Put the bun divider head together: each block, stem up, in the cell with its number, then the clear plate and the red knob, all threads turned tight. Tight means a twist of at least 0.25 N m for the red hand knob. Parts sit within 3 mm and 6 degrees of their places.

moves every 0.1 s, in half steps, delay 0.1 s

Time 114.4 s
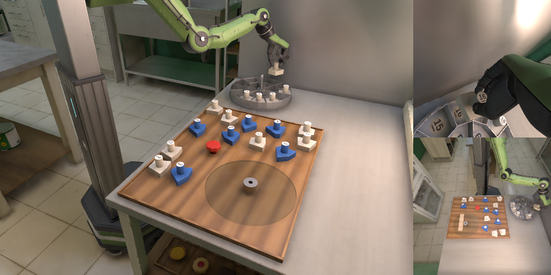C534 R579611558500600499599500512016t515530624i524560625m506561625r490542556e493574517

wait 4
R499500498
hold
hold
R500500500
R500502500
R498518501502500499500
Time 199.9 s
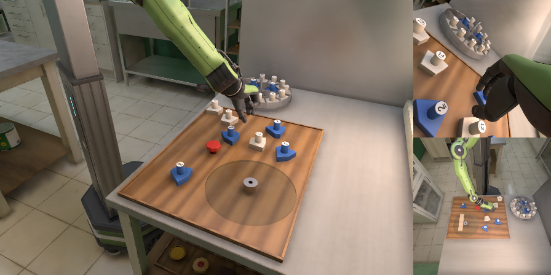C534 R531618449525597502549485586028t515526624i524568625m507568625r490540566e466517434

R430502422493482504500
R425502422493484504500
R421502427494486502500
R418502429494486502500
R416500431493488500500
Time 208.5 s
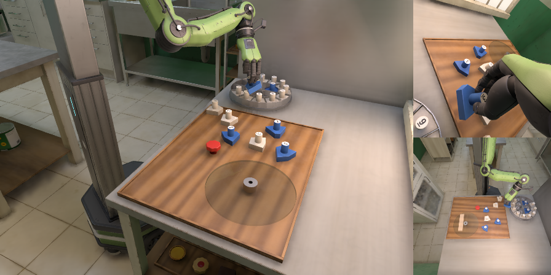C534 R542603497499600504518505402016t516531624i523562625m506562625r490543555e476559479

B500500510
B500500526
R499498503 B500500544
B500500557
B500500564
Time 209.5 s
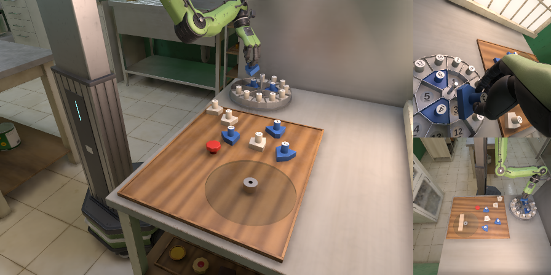C534 R547603544497600504548505412016t516531624i523562625m506562625r490543555e490560506

hold
hold
R499498498
hold
hold
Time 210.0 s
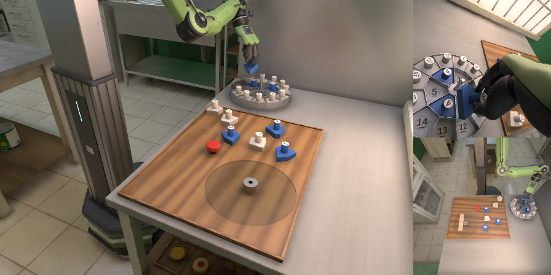C534 R547603545498600504549505413016t516531624i523562625m506562625r490543555e490559506

R499500498500502500500
R493504486501510494500t500514496
R488510474502518489500
R490520473500522493500
R495530477497520502500
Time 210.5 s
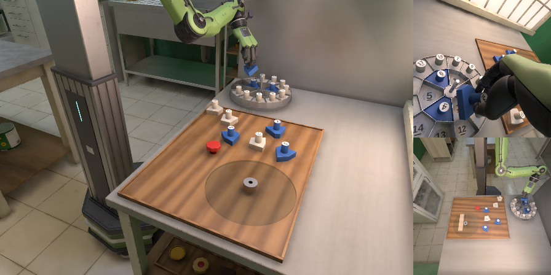C534 R545605540503600504539503408016t515531624i523562625m506562625r490543555e489560503

R506538491491512515500
R514542503489506527500
R516536506489502534500
R516528506490500535500
R517518503491500534500
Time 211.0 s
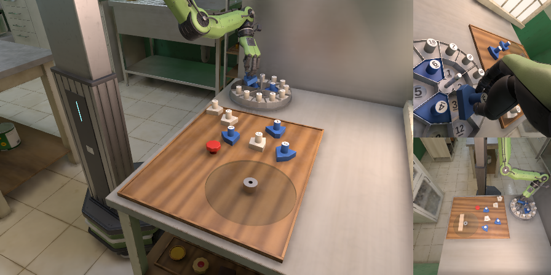C534 R548615540479598495533502406016t514531624i523562625m506562625r490543555e494559517

R516512502495500532500
R510516501497500521500
R502522499
R499516498501500502500
hold
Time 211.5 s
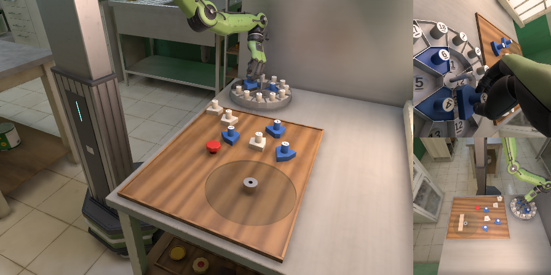C534 R549620540463593493532506405016t514531624i523562625m506562625r490543555e499556526

hold
R498500501
hold
R500504500500504500500
R502510499498508501500t502515496i499493498
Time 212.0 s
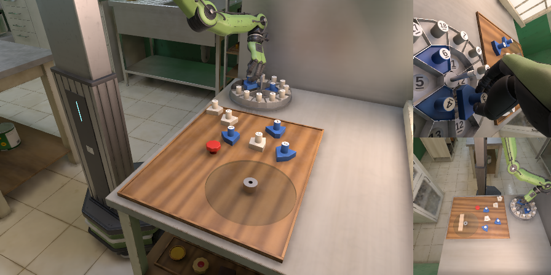C534 R549620540463593494531506405016t514531624i523562625m506562625r490543555e499556526

R502514499
R500516500500502500500
R500522500502502499500
R499526498503500501500
R501526497503500501500
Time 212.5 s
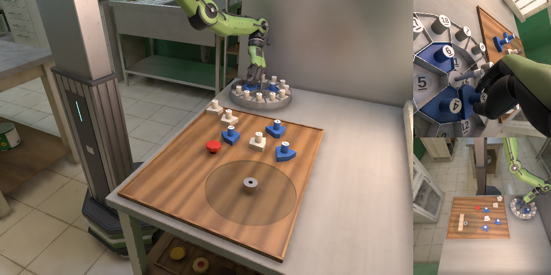C534 R549625539462592495528507404016t515531624i523562625m506562625r490543555e500555529

R502520499
R500512500502500499500
hold
hold
Rt501511497i499494498m500495498
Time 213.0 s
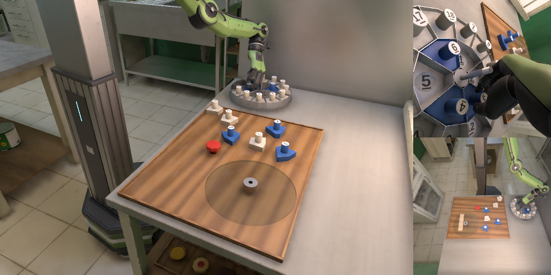C534 R549628539463593497528508404017t515531624i524562625m506563625r490543555e500555530

Rt500504499i500498499m500498499
Rt500499500i500501500m500501500
Rt500498500i500502500m500502500
Rt500497500i500503500m500503500
Rt500497500i500504500m500503500
Rm500503500r500500501
Ri500502500r500499505
R500494500t500499500i500501500r500499506
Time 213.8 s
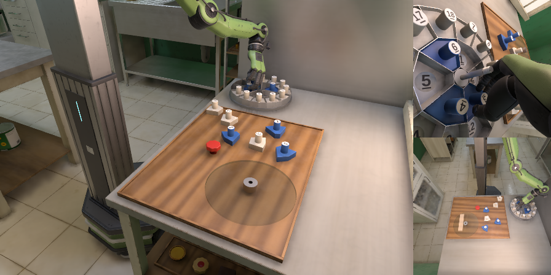C534 R549628539463593497528508404026t514527624i524567625m506567625r490542557e500555530

R500472500497500499500m500501500r500499505
R500450500494500499500r500499505
R500444500495500492500t501499500r500499504
R500450500498500482500r500499503
R503460498501500476500
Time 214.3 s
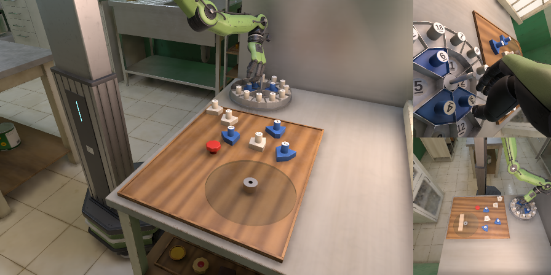C534 R550617539469595494529503404028t515525624i524568625m506568625r490541565e498556523

R510464493503500472500
R534456483501500473500r500500501
R556446473498502479500
R571446466494510487500
R574450459493516493500
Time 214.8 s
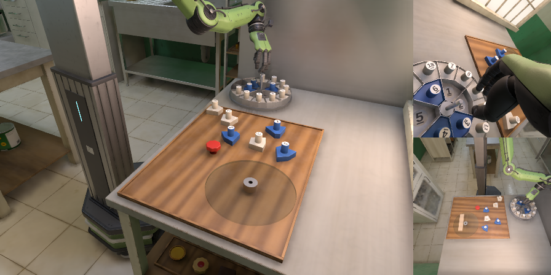C534 R561605534489599494526497403028t515525624i524568625m506568625r490540566e501553515

R576452455494518494500
R572450453497518495500
R567448449498518494500
R564446448500518493500
R562444445502518492500
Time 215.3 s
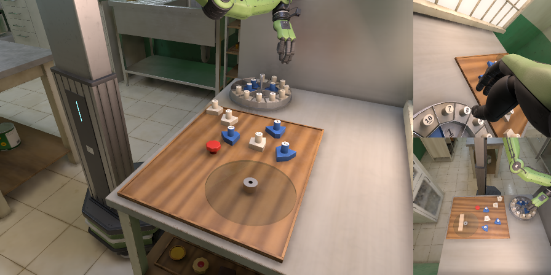C534 R580592521493599493509494401028t515525624i524568625m506568625r490540566e514540518

R556444444503518493500
R548452449504516492500
R537460459504512492500
R518478476502506496500
R504492492
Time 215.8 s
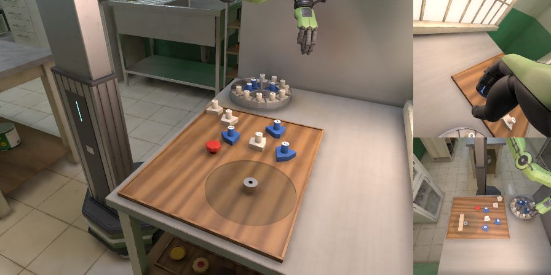C534 R592580509498600497496497400028t515525624i524568625m506568625r490540566e522528518

hold
hold
hold
hold
B500500496
B500500486
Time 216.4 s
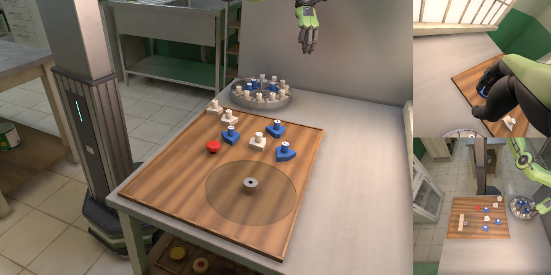C534 R592581509498600497496497400028t515525624i524568625m506568625r490540566e522528517

B500500470
R499500496 B500500454
R500500493 B500500442
B500500434
R501498497 B500500429
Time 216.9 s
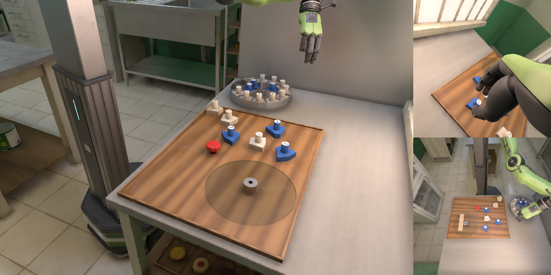C534 R584581476497600497479497402028t515525624i524568625m506568625r490540566e517528497

B500500429
B500500432
B500500440
B500500450
R499500503 B500500463
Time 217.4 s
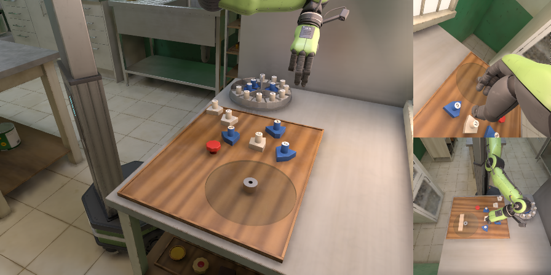C534 R565581434497600498456497410028t515525624i524568625m506568625r490540566e505528471

R499500506 B500500478
hold
R502498506
hold
hold
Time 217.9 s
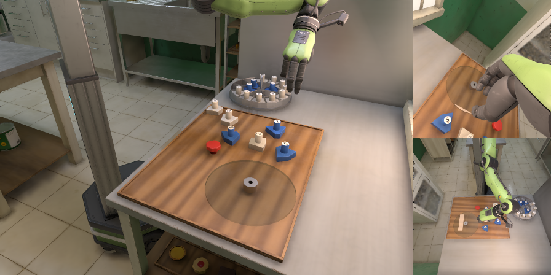C534 R562580429497600498453497412028t515525624i524568625m506568625r490540566e502528467

hold
hold
R500504500
R501516502e500516500
R501530502e500534500
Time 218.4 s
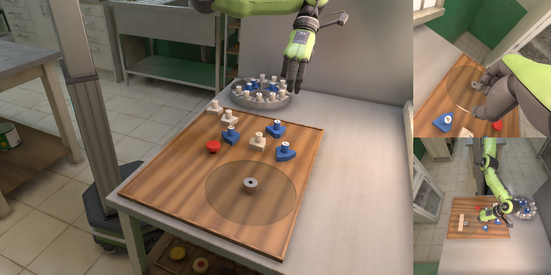C534 R561582429497600498453497412028t515525624i524568625m506568625r490540566e502530467

R500542500e500544500
R502550499e501544502
R500554500e499546503
R499550503e499546503
R500544500e500544500
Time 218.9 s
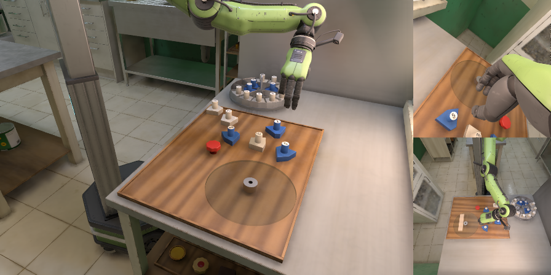C534 R561595429497600498453497412028t515525624i524568625m506568625r490540566e502542467

R500544500e500544500
R500542500e500544500
R501544502e500544500
R501542502e500544500
R500544500e500544500
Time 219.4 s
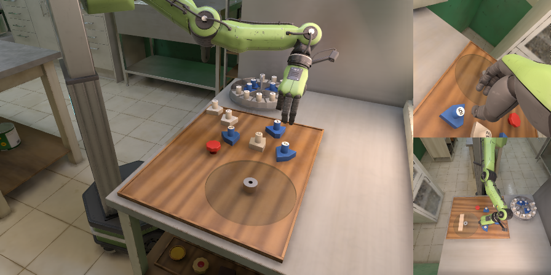C534 R561607429497600498453497412028t515525624i524568625m506568625r490540566e502554467

R500544500e500544500
R500538500e500542500
R500526500e501536497
R500512500e501520497
hold
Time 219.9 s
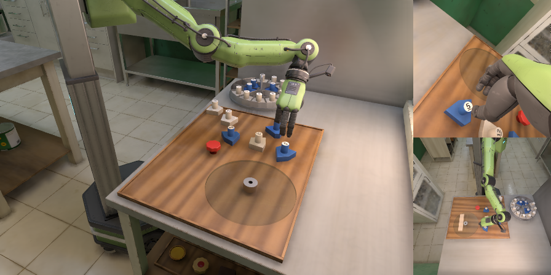C534 R562616429497600498453497412028t515525624i524568625m506568625r490540566e502564467

hold
hold
hold
R500524500502500499500t500497500i500503500m500503500
R500546500501500497500
